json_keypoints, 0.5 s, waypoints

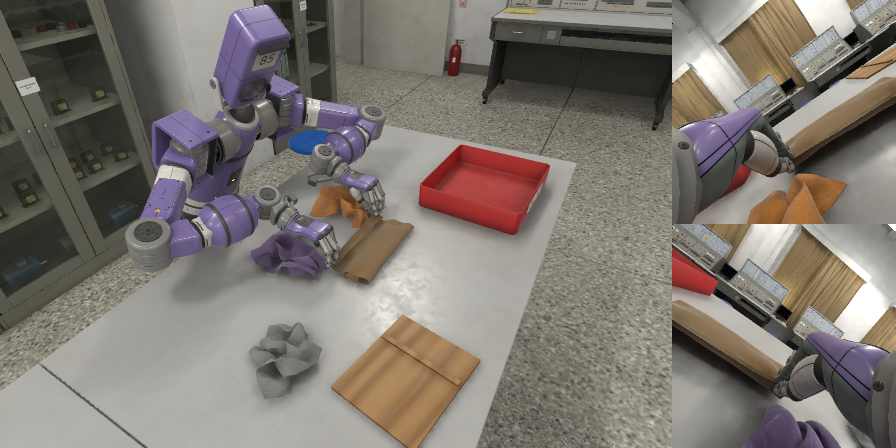R 536 -169 838, 50 1 -87, 87 1 50, 0, tips 16 39 125, 22 50 126, 6 49 125, -12 47 122. L 530 63 839, 50 0 -87, -87 -1 -50, 0, tips 16 -38 126, 21 -51 126, 6 -49 125, -12 -47 122. Base. Camera 1009 -853 1543, -45 67 -59, 84 54 -4
{"right": {"points": [475.8, -170.0, 942.5, 526.9, -169.4, 833.5, 544.2, -169.2, 843.4], "thumb": [16.0, 39.1, 125.2], "index": [21.9, 50.1, 125.6], "middle": [5.7, 48.7, 124.7], "ring": [-12.4, 46.7, 121.7]}, "left": {"points": [469.8, 63.3, 943.1, 521.0, 63.0, 834.1, 538.3, 63.2, 844.1], "thumb": [15.6, -38.2, 125.5], "index": [21.4, -51.2, 125.9], "middle": [6.4, -49.1, 125.1], "ring": [-12.4, -46.8, 121.8]}, "base": [0.0, 0.0, 0.000]}

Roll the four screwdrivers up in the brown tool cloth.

{"right": {"points": [477.3, -169.7, 943.6, 487.8, -170.1, 812.1, 583.4, -168.8, 865.3], "thumb": [15.1, -9.9, 123.5], "index": [20.8, 100.6, 125.3], "middle": [3.7, 97.7, 126.5], "ring": [-14.2, 98.9, 123.4]}, "left": {"points": [471.0, 63.1, 944.0, 480.9, 62.8, 812.0, 578.3, 63.6, 866.5], "thumb": [14.8, 10.0, 123.9], "index": [21.0, -102.4, 125.4], "middle": [4.4, -98.1, 126.9], "ring": [-13.3, -99.1, 123.2]}, "base": [0.1, 0.0, 0.000]}
